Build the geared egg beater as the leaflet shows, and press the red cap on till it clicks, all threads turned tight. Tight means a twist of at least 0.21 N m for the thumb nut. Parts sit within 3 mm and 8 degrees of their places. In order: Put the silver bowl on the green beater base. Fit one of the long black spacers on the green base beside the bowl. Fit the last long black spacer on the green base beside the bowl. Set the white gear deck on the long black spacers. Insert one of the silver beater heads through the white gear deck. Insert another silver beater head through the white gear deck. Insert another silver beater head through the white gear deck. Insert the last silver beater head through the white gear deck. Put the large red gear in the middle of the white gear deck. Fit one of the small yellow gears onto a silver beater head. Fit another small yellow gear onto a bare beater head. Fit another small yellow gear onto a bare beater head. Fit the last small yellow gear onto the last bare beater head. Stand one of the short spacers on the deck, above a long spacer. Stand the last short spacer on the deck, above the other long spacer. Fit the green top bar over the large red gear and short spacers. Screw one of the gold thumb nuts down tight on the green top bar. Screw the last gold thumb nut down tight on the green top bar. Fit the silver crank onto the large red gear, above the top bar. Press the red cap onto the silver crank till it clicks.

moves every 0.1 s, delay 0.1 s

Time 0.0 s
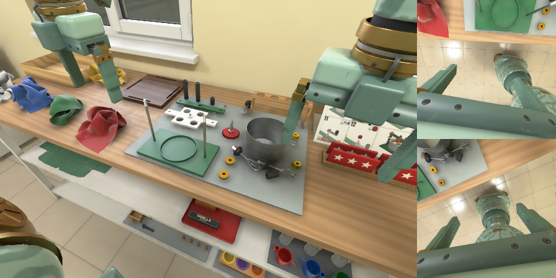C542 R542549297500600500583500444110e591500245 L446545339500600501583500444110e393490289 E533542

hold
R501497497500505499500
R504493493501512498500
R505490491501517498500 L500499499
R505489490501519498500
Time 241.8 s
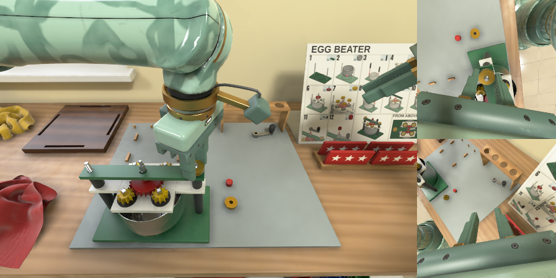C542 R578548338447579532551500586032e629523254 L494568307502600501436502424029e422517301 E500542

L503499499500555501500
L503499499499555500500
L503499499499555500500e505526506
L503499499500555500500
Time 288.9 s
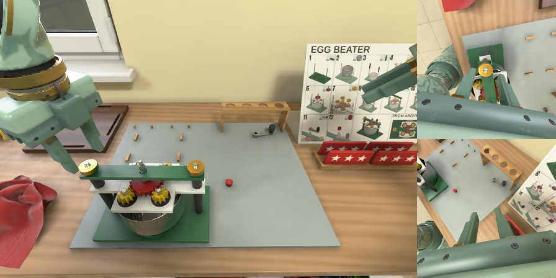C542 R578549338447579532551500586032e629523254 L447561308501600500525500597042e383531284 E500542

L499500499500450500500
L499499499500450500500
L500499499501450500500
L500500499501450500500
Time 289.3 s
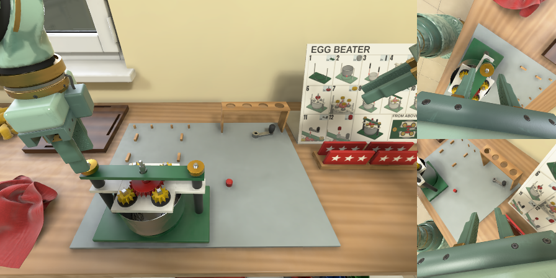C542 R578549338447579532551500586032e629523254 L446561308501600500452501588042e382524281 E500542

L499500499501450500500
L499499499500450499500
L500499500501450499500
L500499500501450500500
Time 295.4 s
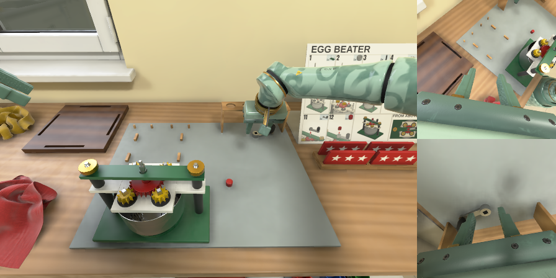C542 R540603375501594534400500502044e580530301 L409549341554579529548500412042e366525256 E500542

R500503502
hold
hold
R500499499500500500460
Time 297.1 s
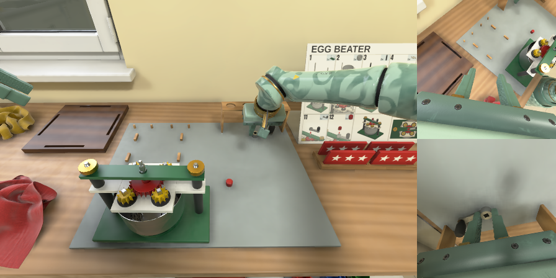C542 R540604375501594534400500502021e580531301 L409549341554579529548500412042e366525256 E500542

R500479494
R500471491
R498470487
R488472480500501500500
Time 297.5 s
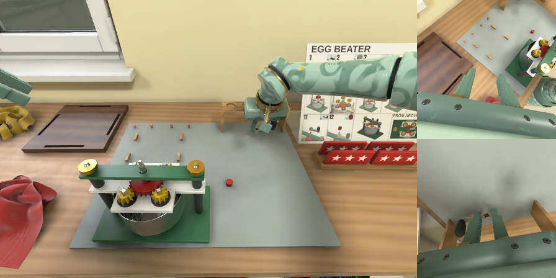C542 R540596372501594534400500503021e583524298 L409549341554579529548500412042e366525256 E500542

R478475473
R471477468499502500500
R468479467499502500500 L500499499
R466481466
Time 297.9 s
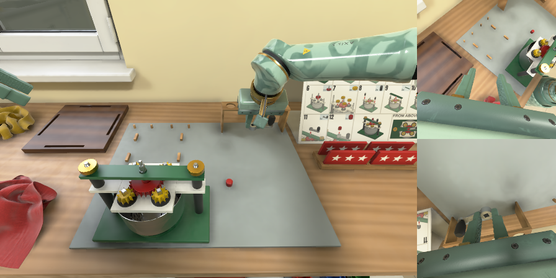C542 R530585361501594534400499505021e581515296 L409549341554579529548500412042e366525256 E500542

R466481466500502499500
R466480466
R466480466499502500500
R466481466499502500500
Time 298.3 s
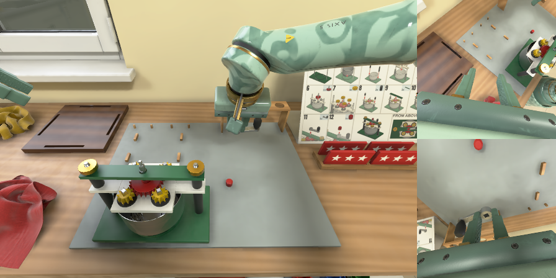C542 R514577347503594534400500507021e574507295 L409549341554579529548500412042e366525256 E500542

R466481466500502500500
R466480467
R467480466500501500500
R467480466499502500500
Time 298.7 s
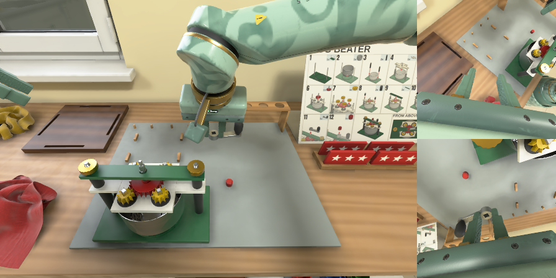C542 R499568332504594534401500510021e563500293 L409549341554579529548500412042e366525256 E500542

R467480467499502500500
R467481467500502500500
R467481466500502501500
R466480466500502501500
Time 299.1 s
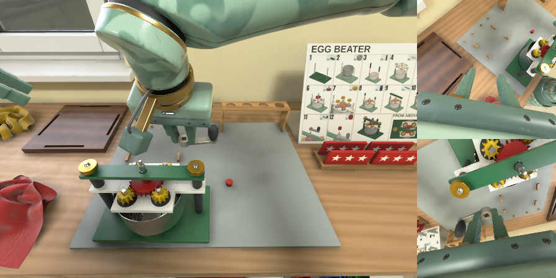C542 R484560318505594534401500513021e550494289 L409549341554579529548500412042e366525256 E500542

R468482468
R473491472500501500500
R479499478500501500500
R488502488
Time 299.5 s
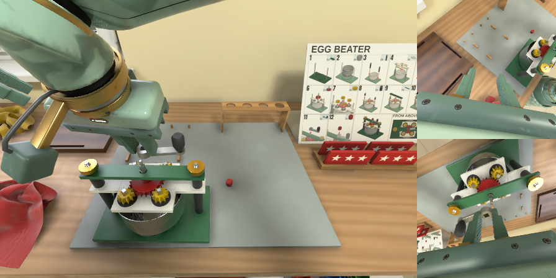C542 R471554306505594534401500516021e538492284 L409549341554579529548500412042e366525257 E500542

hold
hold
hold
R501503505498499500500
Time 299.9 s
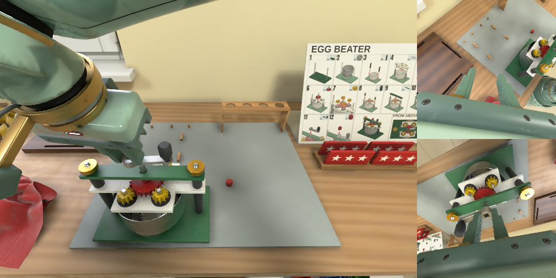C542 R469555304505594534401499516021e537492284 L409549341554579529548500412042e366525256 E500542

R502506511497497500500
R503507512497497500500
R503506510498497500500
R502506505
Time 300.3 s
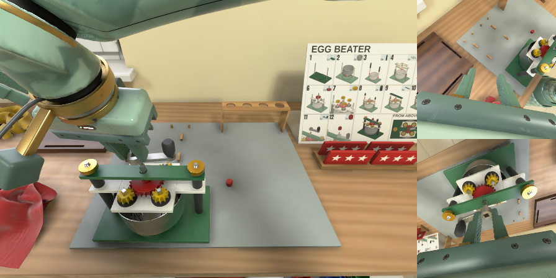C542 R470557308504595530401500512021e539495287 L409549341554579529548500412042e366525256 E500542

R501507501
R500511499
R500515499
R500513499
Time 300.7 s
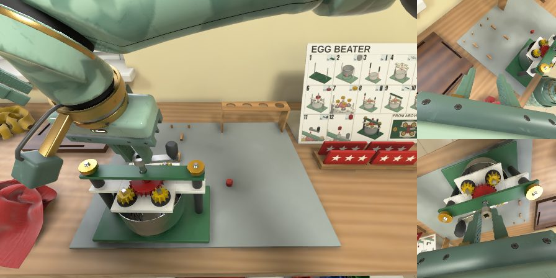C542 R470562309503595530401500511021e539497289 L409549341554579529548500412042e366525256 E500542

R500508500
hold
R501500499
hold
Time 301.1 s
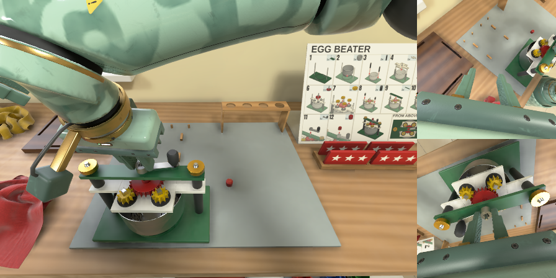C542 R470565309504595530401500511021e539498289 L409549341554579529548500412042e366525256 E500542

hold
R500500499500500500513
hold
hold
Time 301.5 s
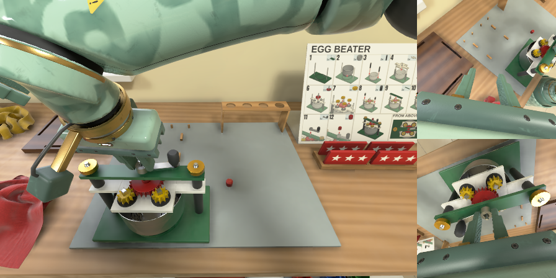C542 R470565309503595530401500511034e539498289 L409549341554579529548500412042e366525256 E500542

hold
hold
hold
R500485495
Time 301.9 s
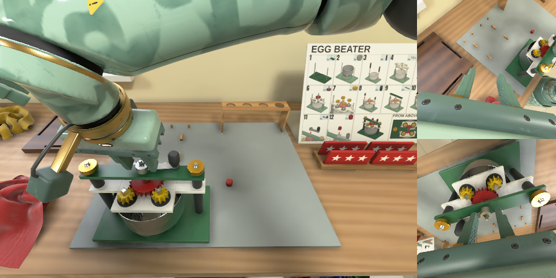C542 R470565309504595530401500511034e539498289 L409549341554579529548500412042e366525256 E500542

R502471492500501500506
R516469500498506500500
R531475511496510501500
R541481520495513501500
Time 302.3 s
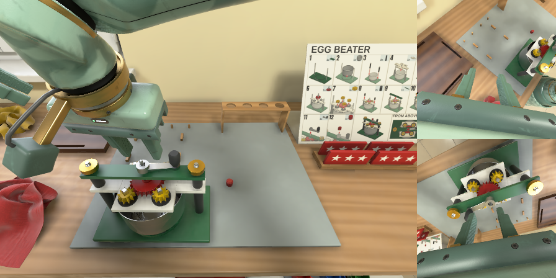C542 R477554309505596527402500519040e545493287 L409549341554579529548500412042e366525257 E500542

R545487523494515501500
R544499523494515501500
R542513521494516502500
R535529517495516502500
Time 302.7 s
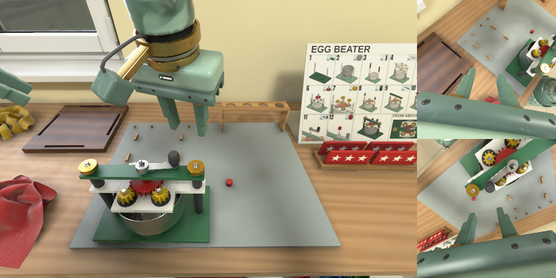C542 R496553319507598516409500541040e561494290 L409549341554579529548500412042e366525257 E500542

R527541513495516502500e521520512
R520547509495515503500e517524513
R517548507496515503500e516529514
R516550507496515503500
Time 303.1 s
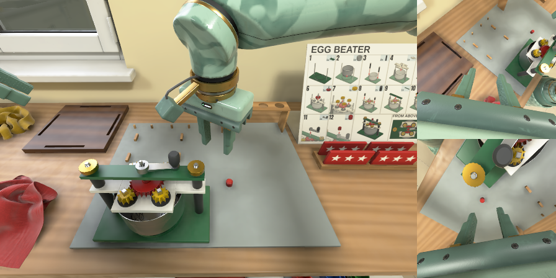C542 R506573323505600508421500561040e570505295 L409549341554579529548500412042e366525257 E500542

R515550508495514503500
R515550507495514504500
R515546506496513503500
R510528503498508502500
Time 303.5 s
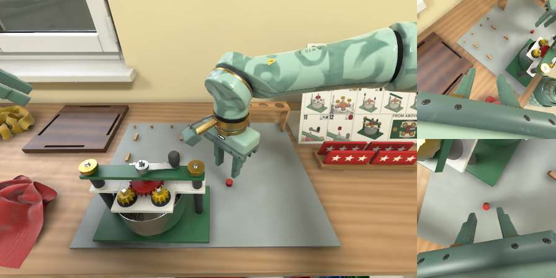C542 R513595326501600499435501576040e576520300 L409549341554579529548500412042e366525256 E500542

hold
hold
hold
R500500500
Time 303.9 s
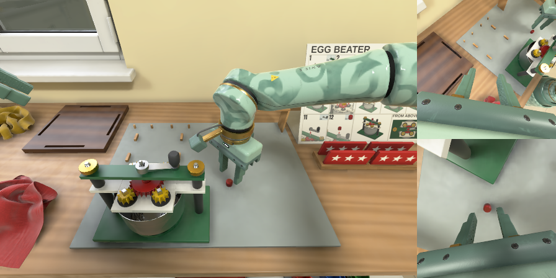C542 R514597327500600499437501578040e577522300 L409549341554579529548500412042e366525257 E500542

R500500500
R499504500
R498511500
R499517500501501500500
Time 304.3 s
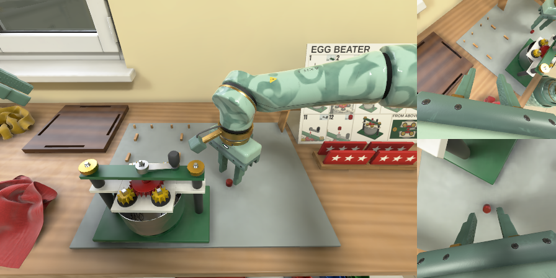C542 R513600327500600499437501578040e576523300 L409549341554579529548500412042e366525257 E500542

R499517500
R500513500
R500508500
R500504500
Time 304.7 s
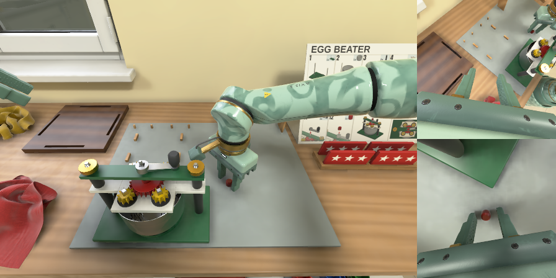C542 R513606327500600500438500578040e575527301 L409549341554579529548500412042e366525256 E500542

hold
R500500499
R500500499500500500460
hold
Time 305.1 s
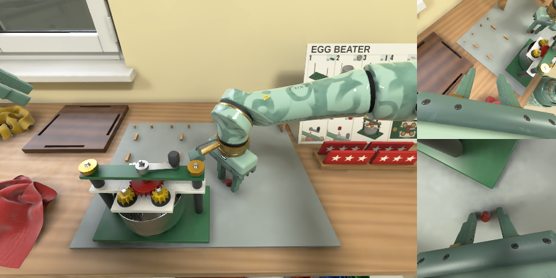C542 R513606327500600500438500578026e575527301 L409549341554579529548500412042e366525256 E500542

hold
hold
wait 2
R500490499
R500480499
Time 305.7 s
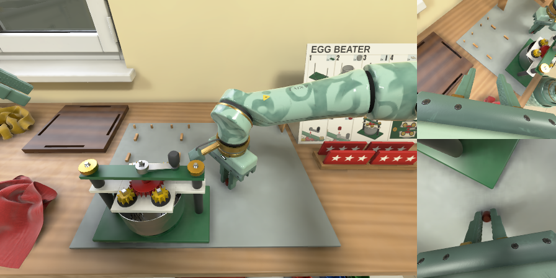C542 R513605327500600500438500578017e575526301 L409549341554579529548500412042e366525256 E500542

R496470498500499500500
R492464495
R488457493500499500500
R485453492
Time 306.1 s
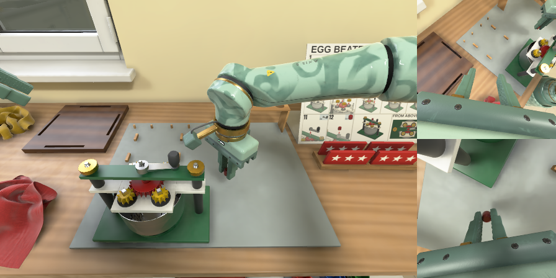C542 R510590326500600500437500578017e574518299 L409549341554579529548500412042e366525256 E500542

R484452492500499500500
R484452492500498500500
R483452491
R482453491499499500500
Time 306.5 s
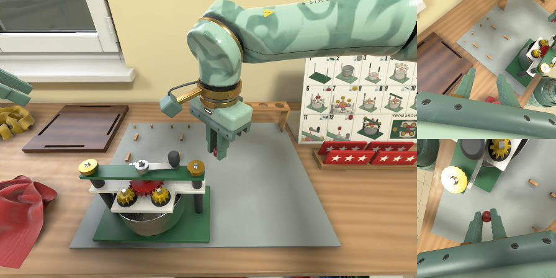C542 R502568322500600501435500576017e569506296 L409549341554579529548500412042e366525256 E500542

R477457489499499500500
R471463486500498500500
R464476482
R457490479500499500500
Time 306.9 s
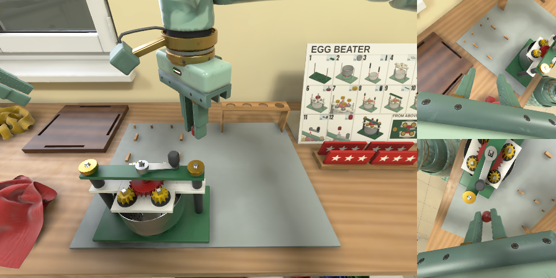C542 R490553317500600500434500575017e557498292 L409549341554579529548500412042e366525257 E500542

R455498478500499500500
R456501478500498501500
R464507482
R474512487
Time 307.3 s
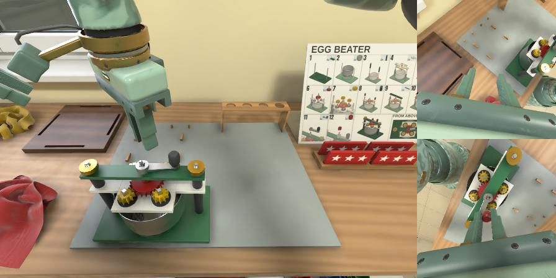C542 R471554308500600500432500573017e541499291 L409549341554579529548500412042e366525257 E500542

R486509493
hold
hold
hold
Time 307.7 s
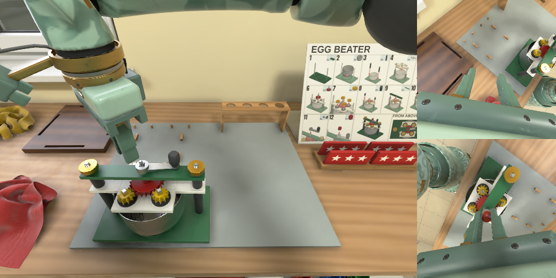C542 R467556307500600500432500573017e538501291 L409549341554579529548500412042e366525257 E500542

R505505502500500499500
R509510504500500498500
R508510503
R504508502500500499500
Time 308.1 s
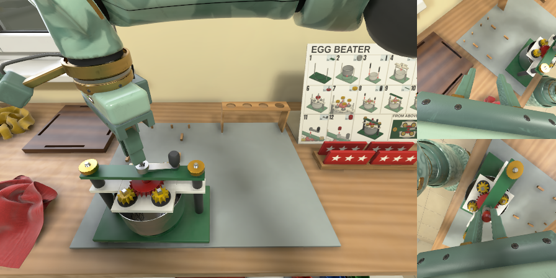C542 R470559308501600500432501574017e539502292 L409549341554579529548500412042e366525256 E500542

R501508500
R500507499
R500507500
R500507500
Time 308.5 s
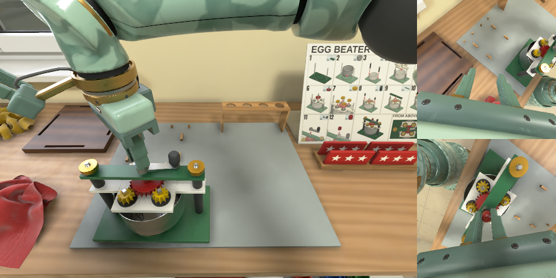C542 R470563308502600500432502573017e539504293 L409549341554579529548500412042e366525256 E500542

R500506499
R501506499
R501508499
R501510500
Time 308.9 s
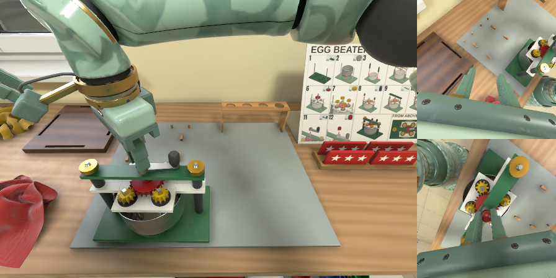C542 R470563308501600500432501574017e539504293 L409549341554579529548500412042e366525257 E500542

hold
R501510499
hold
hold
R501506500
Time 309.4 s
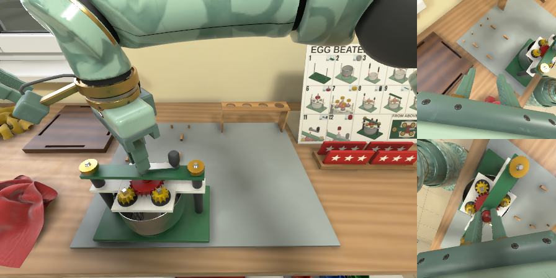C542 R470564308501600500432501574017e539504293 L409549341554579529548500412042e366525257 E500542

R501503500
R501499499
R501497499
R501496499
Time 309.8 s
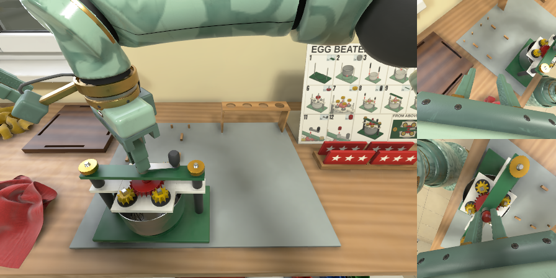C542 R470563308502600500432501573017e539504293 L409549341554579529548500412042e366525256 E500542

hold
hold
hold
R501501499
R501503499
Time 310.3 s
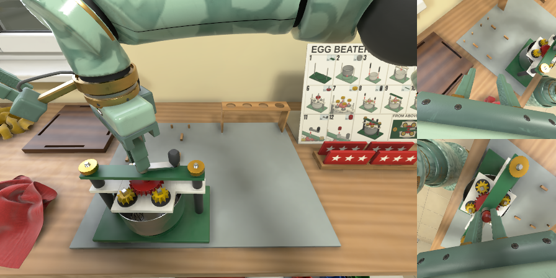C542 R470563308502600500432501573017e539504293 L409549341554579529548500412042e366525256 E500542

R501503500
hold
hold
R501501499500500500513
hold
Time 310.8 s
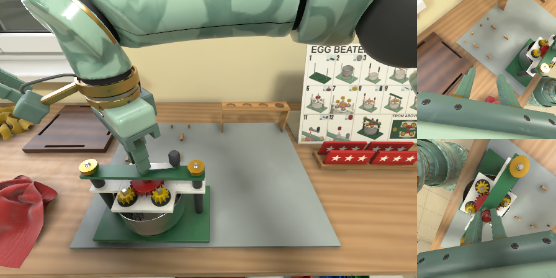C542 R470564308502600500432501573017e540504293 L409549341554579529548500412042e366525257 E500542

hold
R500499500
hold
hold
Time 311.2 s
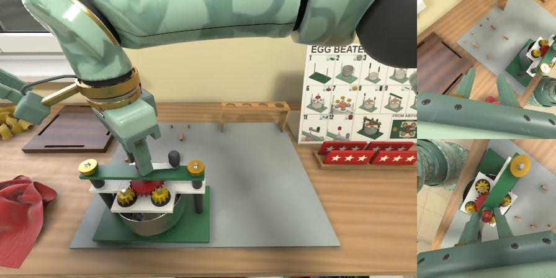C542 R470564308502600500432501573030e539504293 L409549341554579529548500412042e366525256 E500542

hold
R509486501499503501500
R519472504498507503500
R531469507498511505500
